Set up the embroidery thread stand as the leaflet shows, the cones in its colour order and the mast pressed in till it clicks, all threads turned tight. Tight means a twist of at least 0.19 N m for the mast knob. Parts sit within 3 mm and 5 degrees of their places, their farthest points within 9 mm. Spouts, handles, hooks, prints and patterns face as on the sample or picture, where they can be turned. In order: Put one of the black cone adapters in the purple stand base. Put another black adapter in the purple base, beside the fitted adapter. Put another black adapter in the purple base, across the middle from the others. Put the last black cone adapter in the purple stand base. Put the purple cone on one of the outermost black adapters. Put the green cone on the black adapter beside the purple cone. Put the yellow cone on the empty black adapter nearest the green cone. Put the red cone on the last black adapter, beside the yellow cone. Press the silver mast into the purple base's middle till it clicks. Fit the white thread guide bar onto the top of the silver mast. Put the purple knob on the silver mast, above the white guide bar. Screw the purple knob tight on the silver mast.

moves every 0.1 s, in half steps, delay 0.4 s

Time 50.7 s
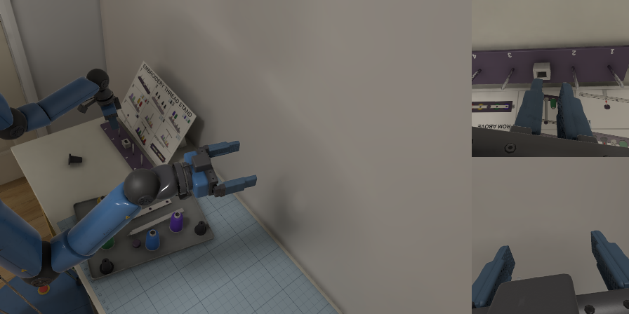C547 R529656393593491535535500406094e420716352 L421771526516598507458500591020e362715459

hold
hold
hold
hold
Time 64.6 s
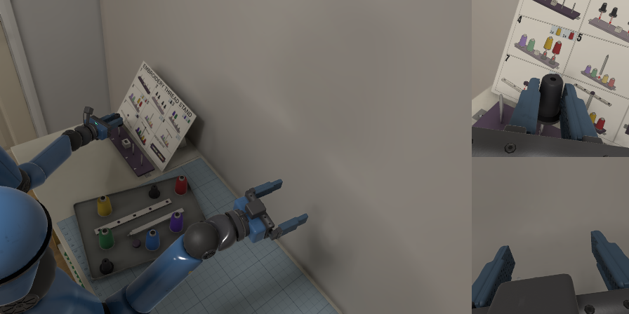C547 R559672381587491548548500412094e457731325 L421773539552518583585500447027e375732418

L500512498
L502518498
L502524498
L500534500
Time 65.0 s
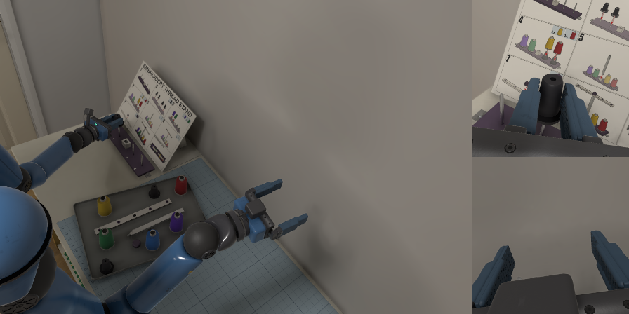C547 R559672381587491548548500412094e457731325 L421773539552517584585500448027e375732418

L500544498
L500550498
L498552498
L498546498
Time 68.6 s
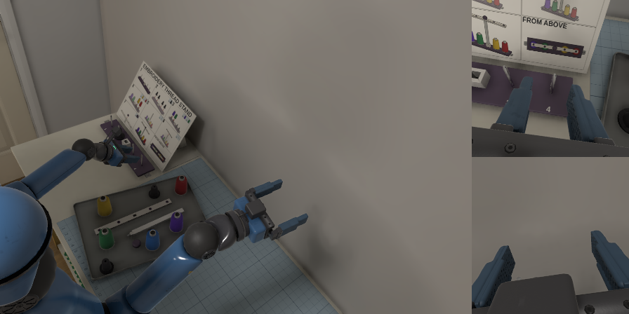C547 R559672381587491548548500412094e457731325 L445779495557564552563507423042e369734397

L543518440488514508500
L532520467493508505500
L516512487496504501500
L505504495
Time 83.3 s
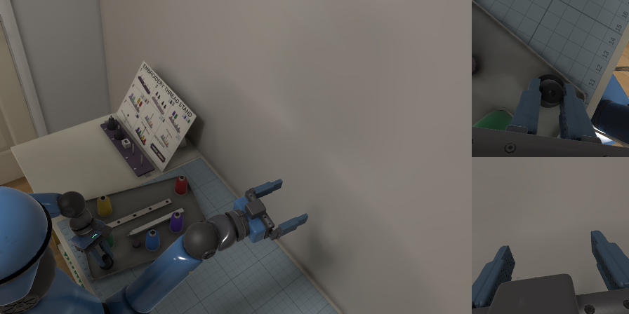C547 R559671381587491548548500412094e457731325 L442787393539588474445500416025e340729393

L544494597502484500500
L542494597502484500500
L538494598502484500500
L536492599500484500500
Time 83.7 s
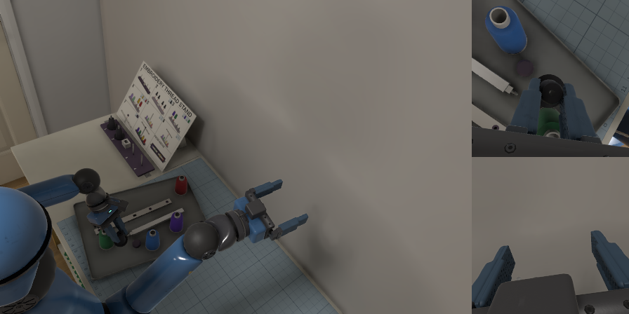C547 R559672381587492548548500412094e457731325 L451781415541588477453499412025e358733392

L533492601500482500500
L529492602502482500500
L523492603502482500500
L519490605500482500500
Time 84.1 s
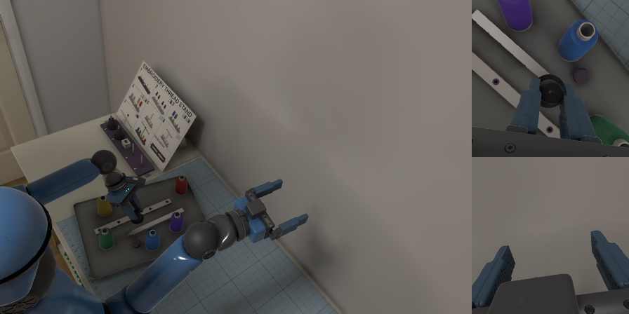C547 R559671381587491548548500412094e457731325 L459780433543588482462500408025e369734398

L515490604500482500500
L508490605502484500500
L500490606502484500500
L492488604502482500500
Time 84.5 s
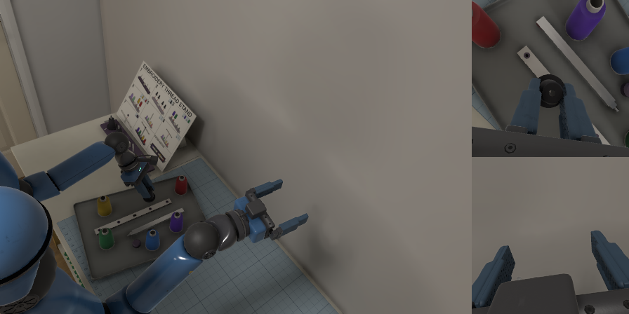C547 R559672381587492548548500412094e457731325 L466778456545589488475499403025e381733409

L481488602502484500500
L469488598500484500500
L450488589500486500500
L434488578502486500500
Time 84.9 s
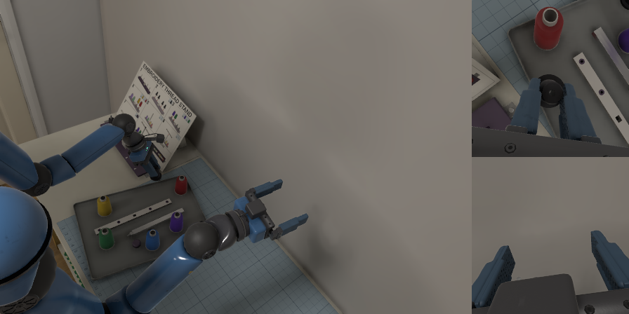C547 R559672381587492548548500412094e457731325 L468776480546589493487499401025e390729422

L422488564502488500500
L416490553500488500500
L427500538500492500500
L449512526500494500500
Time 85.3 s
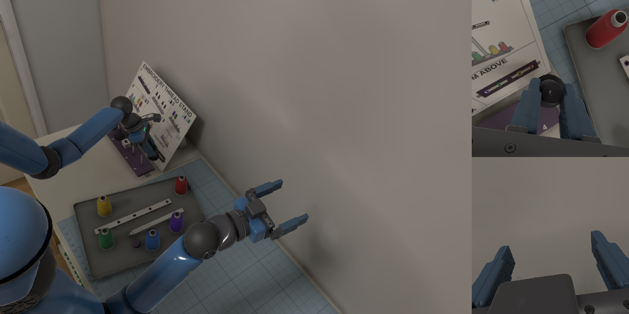C547 R559672381587492548548500412094e457731325 L461774501547589499499499400025e392724434

L473512514
hold
hold
hold
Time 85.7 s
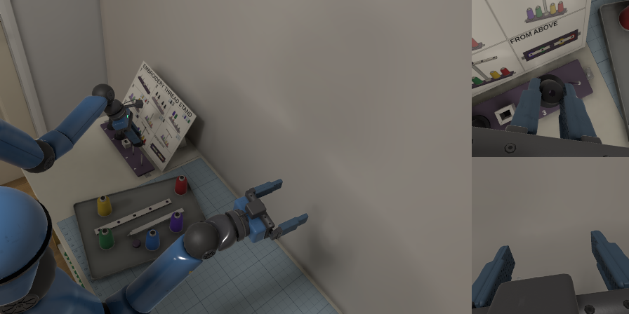C547 R559671381587491548548500412094e457731325 L442773514547588503508500400025e385724438

hold
hold
L498506500
L498514500
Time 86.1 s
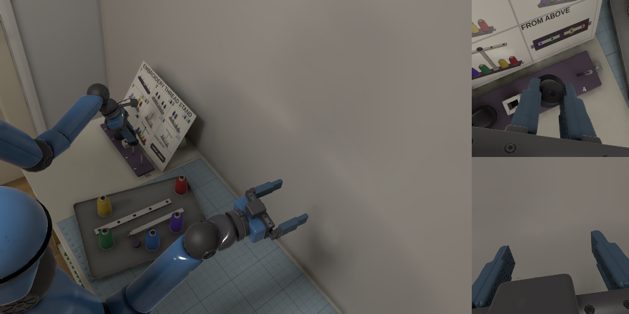C547 R559672381587492548548500412094e457731325 L440774515547588504509500400025e385724438

L498518500
L498522500
L500532500
L500542500
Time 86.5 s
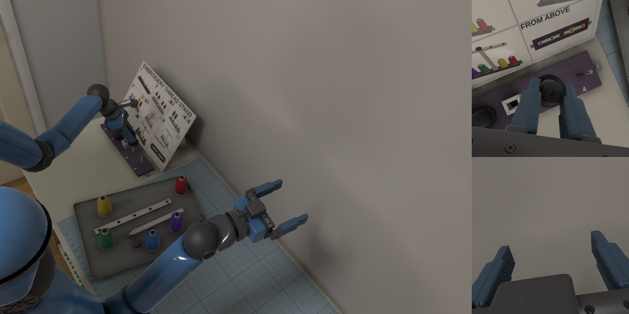C547 R559671381587491548548500412094e457731325 L440775515547588504509499400025e385724438

L500548500
L500550500
L500544500
L498532500
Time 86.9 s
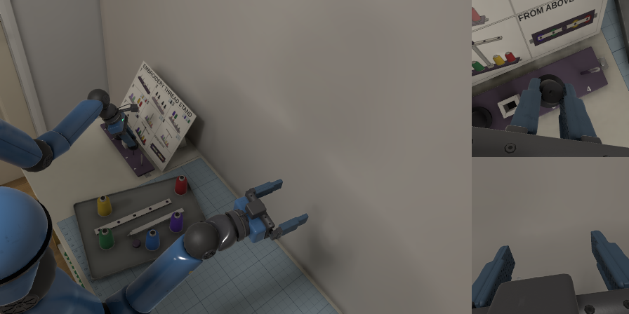C547 R559671381587491548548500412094e457731325 L440781515547588503509499400025e385724438

L498516500
L500504500
hold
hold
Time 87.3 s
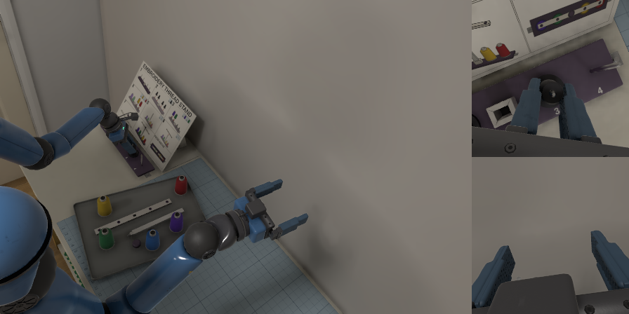C547 R559672381587492548548500412094e457731325 L440791515547588503509499400025e385723439

L500502500500500500512
hold
hold
hold
L500494498
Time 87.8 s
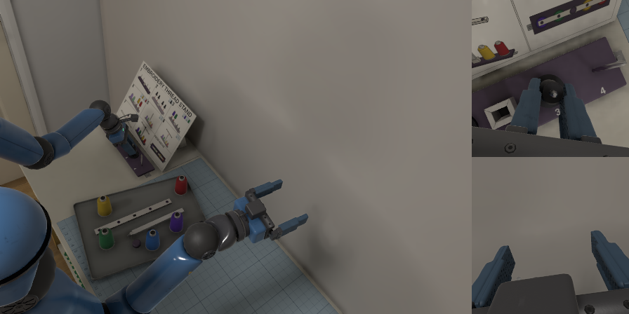C547 R559671381587491548548500412094e457731325 L440792515547588504509500400025e385723440

L498472498
L500446498
L510426488500500502500
L523420471500502502505
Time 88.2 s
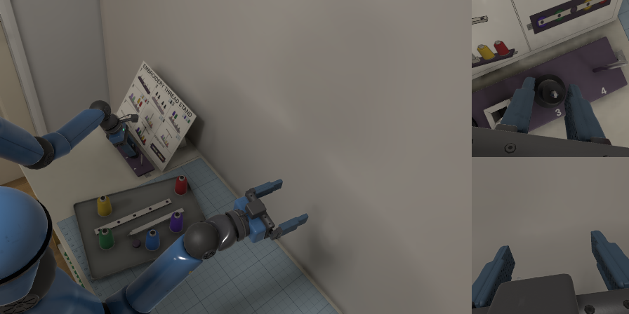C547 R559672381587492548548500412094e457731325 L440793515547588504509500400037e385723440

L543434452499504504500
L558458435499504506500
L568478424499504506500
L568490420501504506500
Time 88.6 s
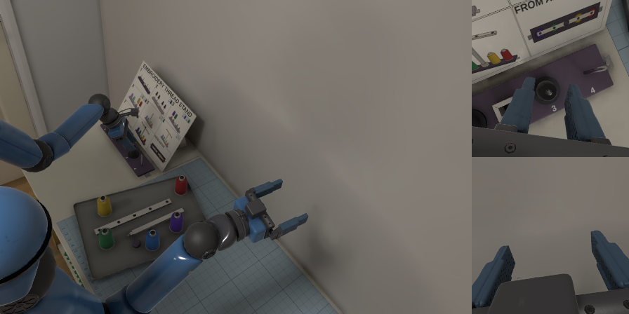C547 R559671381587491548548500412094e457731325 L441782514546589504509500400037e385724437

L568496420501504506500
L568498420499504506500
L568500422499504506500
L568502422499504506500
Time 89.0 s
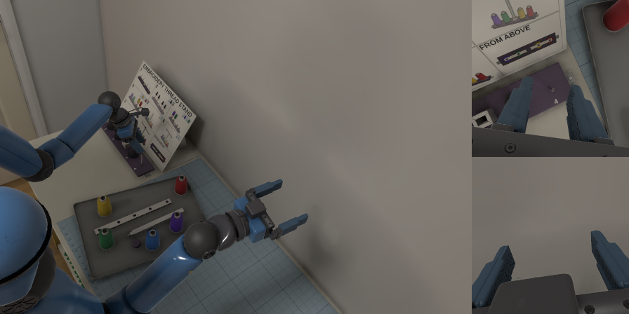C547 R559671381587491548548500412094e457731325 L452772501543590503506500400042e388727430

L568506422499504508500
L568508422501506508500
L568510422501506506500
L566512422499504506500
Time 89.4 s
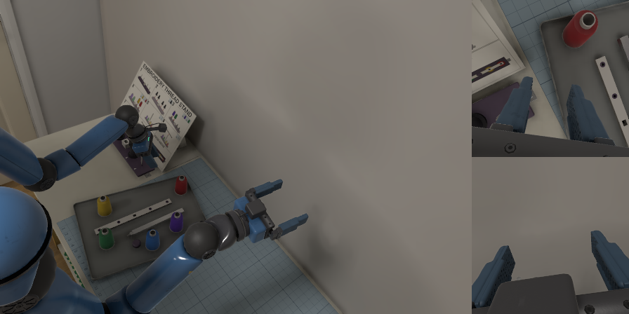C547 R559671381587491548548500412094e457731325 L469772481538593502503501400042e394728422

L566514422499504506500
L568516422499504506500
L566522422499504506500
L566524424499504506500
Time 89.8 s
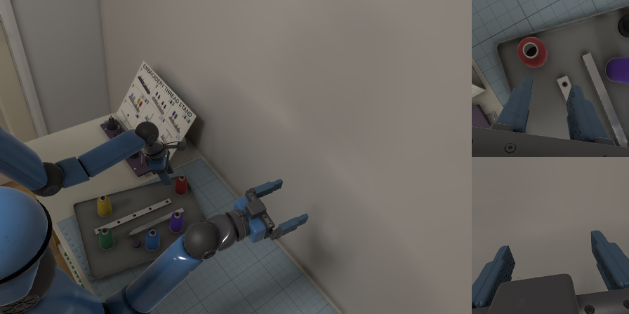C547 R559672381587492548548500412094e457731325 L483774466533595501500501400042e399727419

L565528428499504506500
L560530433
L545532451500502502500
L529530471
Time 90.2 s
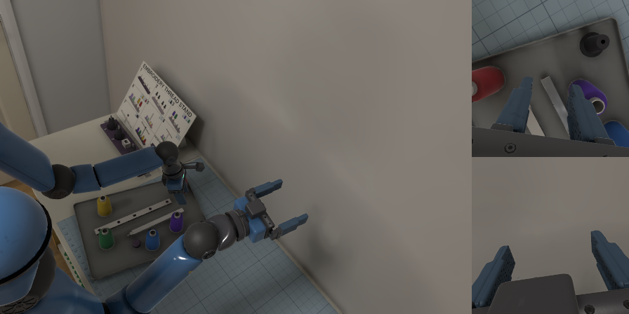C547 R559671381587491548548500412094e457731325 L498778449528596499497500400042e409724416

L514516488
hold
hold
hold
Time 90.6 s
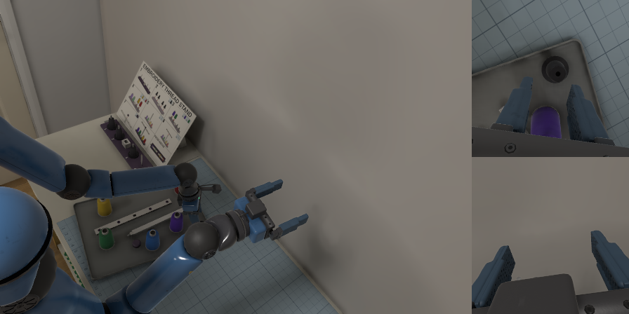C547 R559672381587492548548500412094e457731325 L510785435524597499494500400042e420718413

L504518501
L508534501
L510534502
L508526501
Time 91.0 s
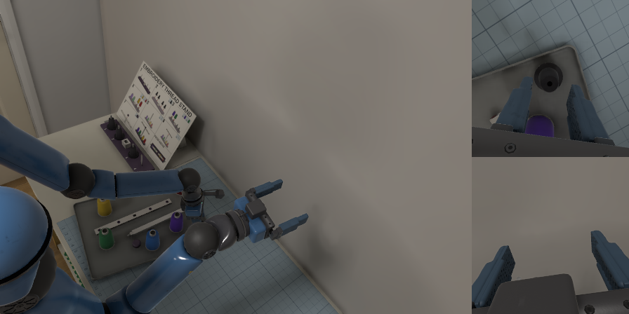C547 R559671381587491548548500412094e457731325 L512787434524597498494500400042e422716413

L504516499
hold
hold
hold
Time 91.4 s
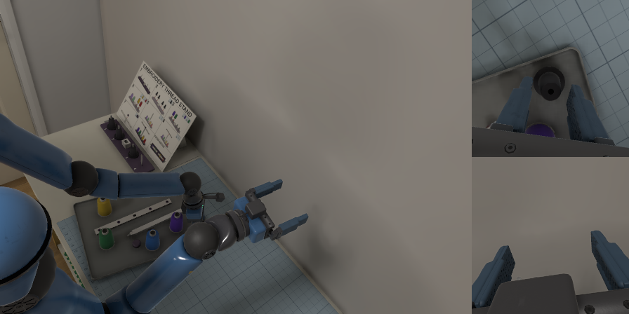C547 R559672381587492548548500412094e457731325 L514792434524597498494500400042e425714414

L498500500500500500478
hold
hold
hold
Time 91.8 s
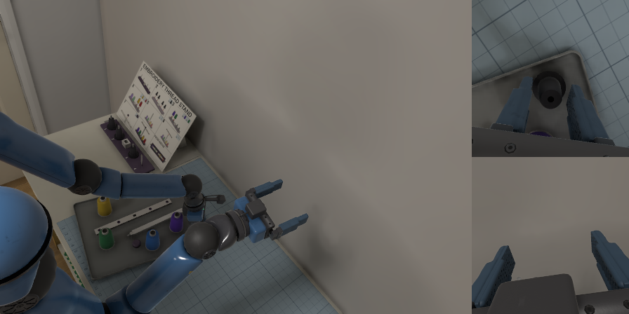C547 R559671381587491548548500412094e457731325 L514794434524597498494500400042e427713414

L500498500
hold
hold
hold
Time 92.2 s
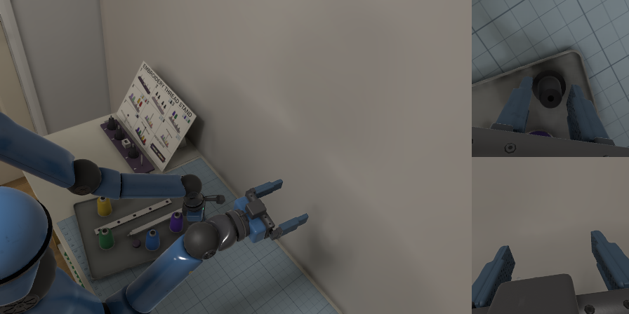C547 R559672381587492548548500412094e457731325 L514794434524597498494500400037e426713414

L500496502500500500492
L497480504
L488462510
L466460535
L445468560500498500500
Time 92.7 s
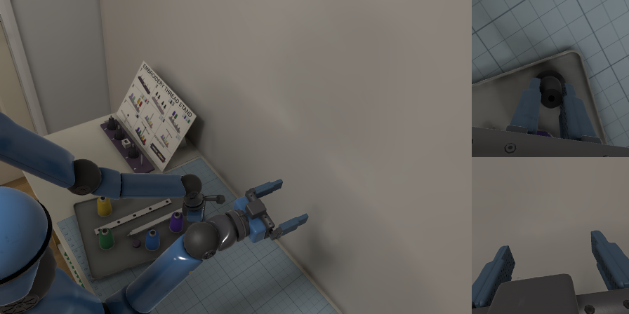C547 R559672381587491548548500412094e457731325 L514794434524597498494500400025e427713414

L433476570500496500500
L431480573500496502500
L433482574500494502500
L433482574500494500500
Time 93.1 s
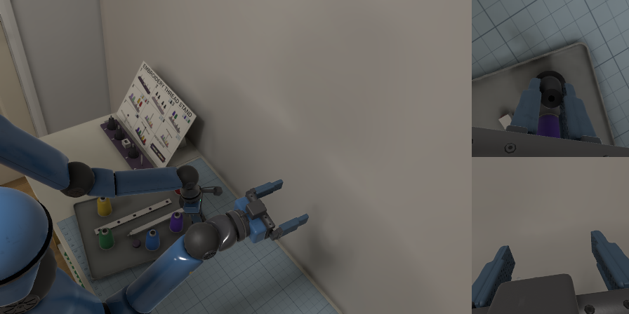C547 R559672381587491548548500412094e457731325 L509787439524597499494500400025e421717415

L433482572502494500500
L433480572
L431480573500496500500
L431482573500494500500
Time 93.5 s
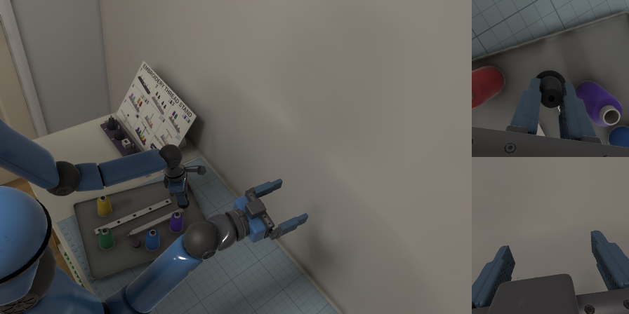C547 R559672381587491548548500412094e457731325 L492782457524597499499500400025e408723419

L433484572500494502500
L435482572500494502500
L433480574500494500500
L433480574
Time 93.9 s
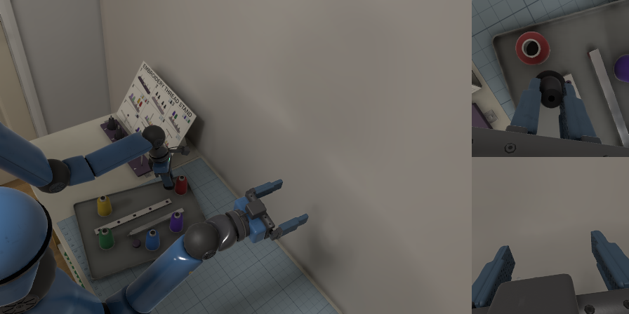C547 R559671381587491548548500412094e457731325 L477778473525597501503500400025e400725423

L433484572502496500500
L438488566
L451500550500498502500
L468508535500498502500
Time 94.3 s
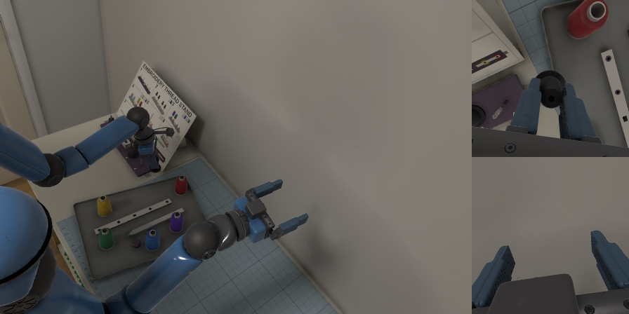C547 R559672381587491548548500412094e457731325 L464775487525597501506499400025e397725427

L485506518
hold
hold
hold
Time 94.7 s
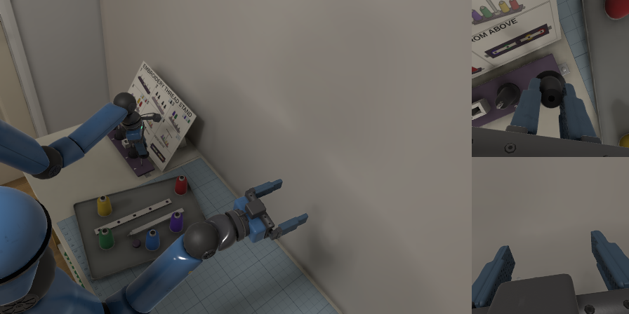C547 R559671381587491548548500412094e457731325 L452773500524597501508499400025e394724433

hold
hold
L498506500500500498500
L498512500
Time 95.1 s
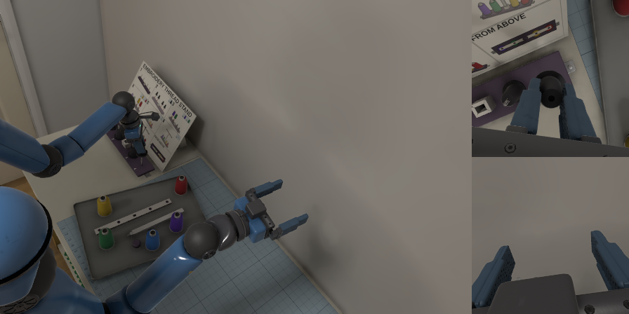C547 R559672381587491548548500412094e457731325 L451774501524597502508500400025e393724434

L498518500
L500522500
L500532500
L500542500
L500548500
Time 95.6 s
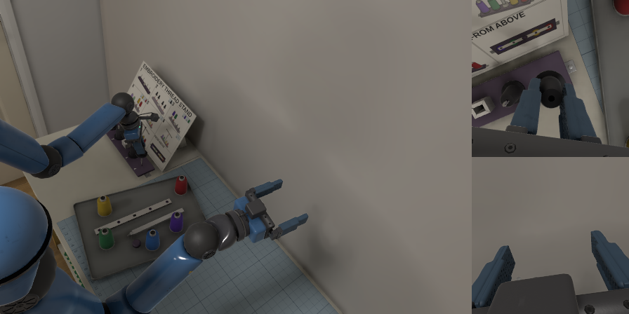C547 R559672381587491548548500412094e457731325 L451775501525597502508500400025e393724433

L500548500
L500542500
L500534500
L500518500
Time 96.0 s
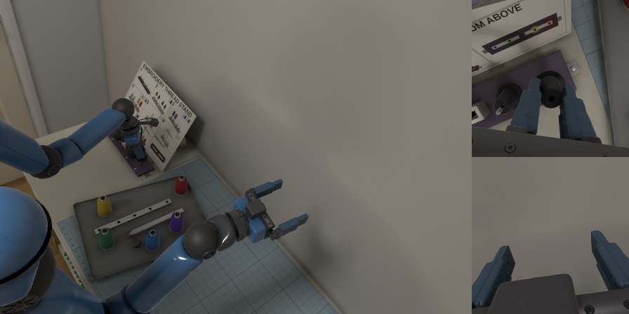C547 R559671381587491548548500412094e457731325 L451784501524597502508500400025e393724433

hold
hold
L500500500500500500512
hold
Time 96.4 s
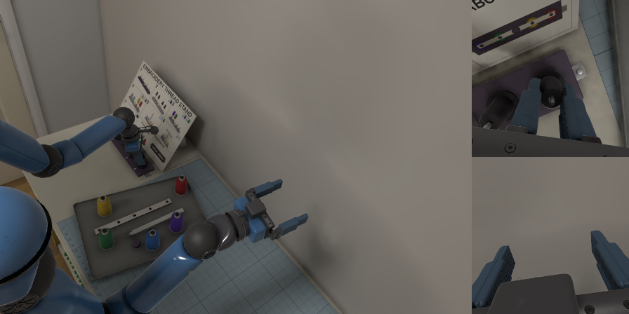C547 R559671381587491548548500412094e457731325 L451793501525597502508500400025e393724434

hold
hold
hold
hold
L498484498
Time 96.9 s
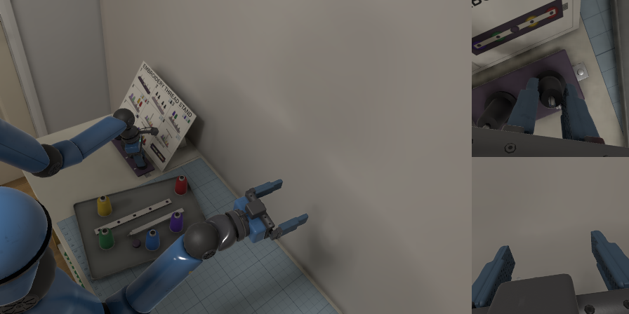C547 R559671381587491548548500412094e457731325 L451793501525597502508500400036e393724434

L498460500
L506438491
L514424476
L524432453498504498522
L536456429499506496500
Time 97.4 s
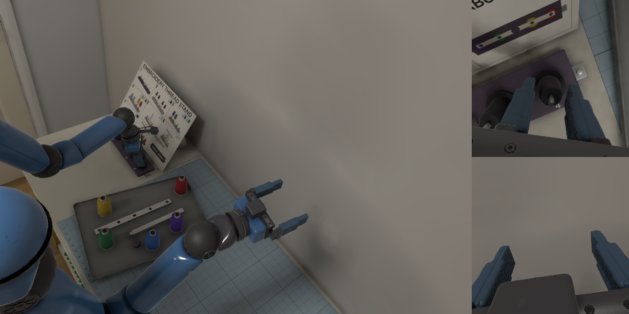C547 R559672381587491548548500412094e457731325 L450790501525597502508500400037e393724433

L545478414499506496500
L548490409499506496500
L550496409499506496500
L550500409499506494500
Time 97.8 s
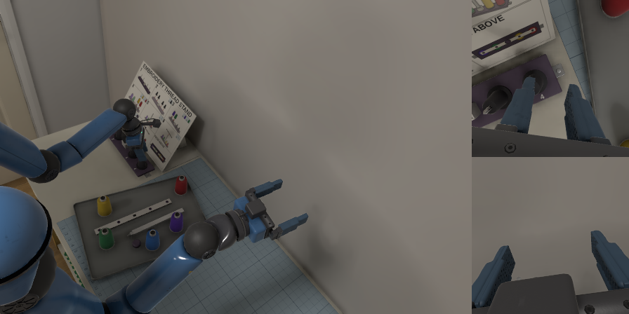C547 R559671381587491548548500412094e457731325 L456775492526596502506500400044e392726427

L548500409499506494500
L548500409499508494500
L550500411499508494500
L548500409499506496500
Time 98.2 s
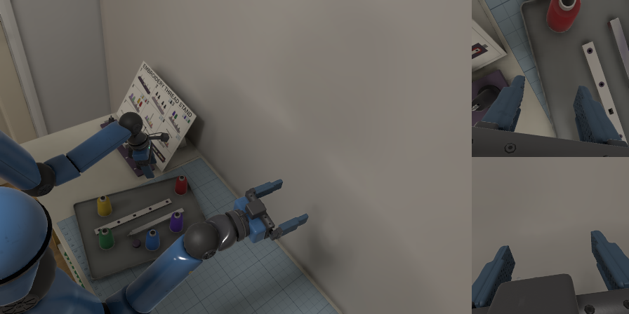C547 R559672381587491548548500412094e457731325 L467774472530596500502500400059e391729418

L548502411501506496500
L549506413501506494500
L543512428
L531518450498502498500
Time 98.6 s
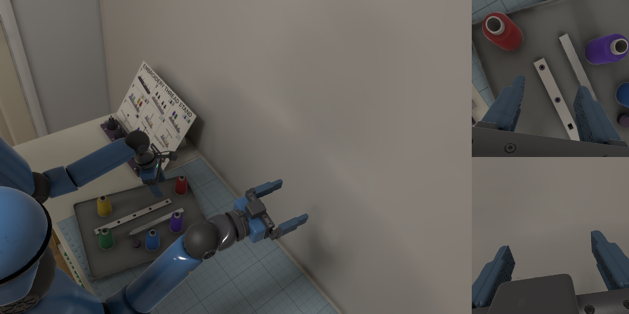C547 R559671381587491548548500412094e457731325 L478774452533594499497500400059e391731411

L519516475
hold
L502500500
hold
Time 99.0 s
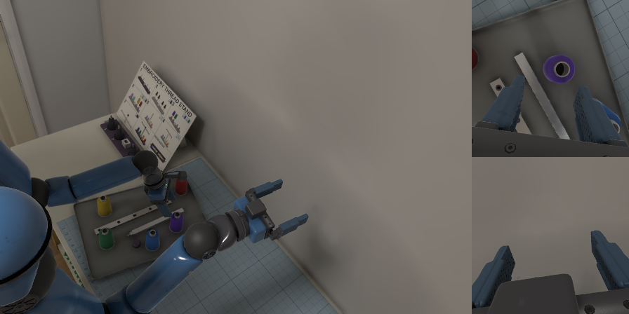C547 R559671381587491548548500412094e457731325 L486776437535594498494500400059e392731408

hold
L504516499
L513532498
L516536499
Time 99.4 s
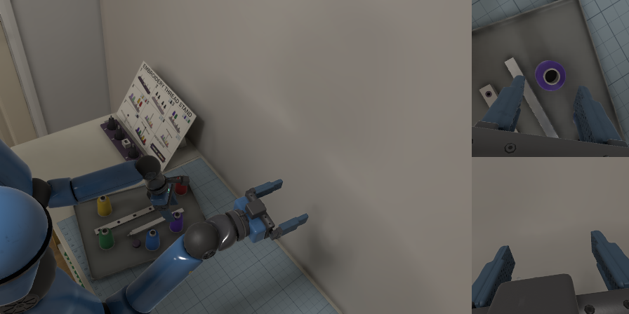C547 R559671381587491548548500412094e457731325 L488777435536593498494500400059e393731408

L516536501
L512532500
L508524499
L504512499
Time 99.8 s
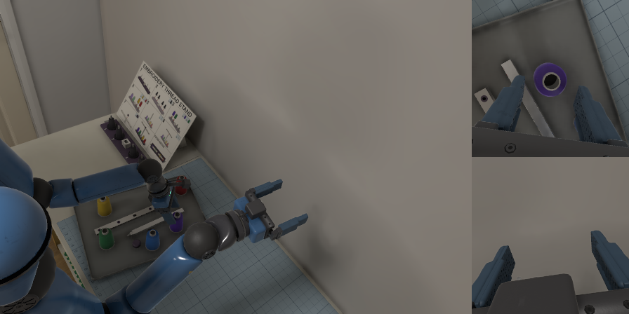C547 R559671381587491548548500412094e457731325 L490782435536593497494500400059e394730408

hold
hold
hold
L500500500500502500478
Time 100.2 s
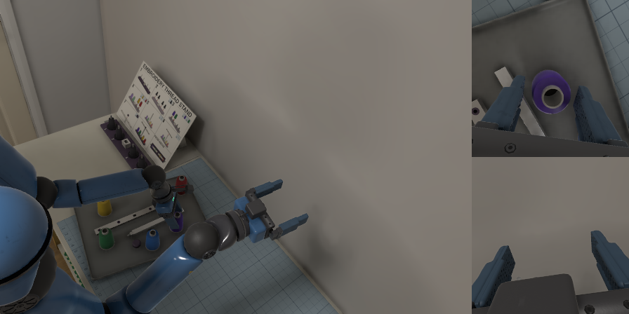C547 R559672381587492548548500412094e457731325 L492789435536593497494500400059e397730409

hold
hold
hold
hold
hold
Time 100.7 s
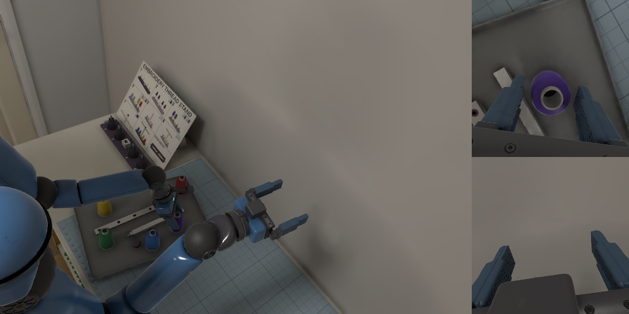C547 R559671381587491548548500412094e457731325 L492789435536593497493500400059e397730409

L498496502
L495478505500498500493
L489458514500496500500
L473452542500492500504
L454456569500490500500
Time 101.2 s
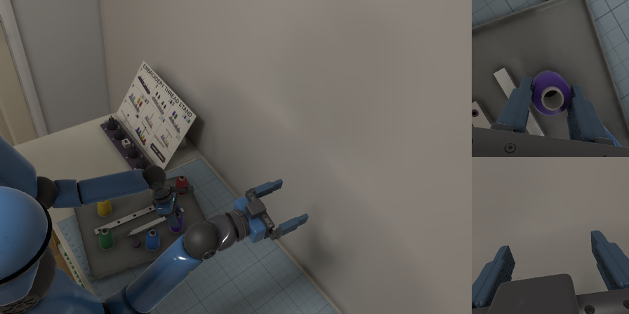C547 R559671381587491548548500412094e457731325 L492789435536593497493500400042e397730409

L443462582500486500500
L441466585500484500500
L441468585502484500500
L441472585502482500500
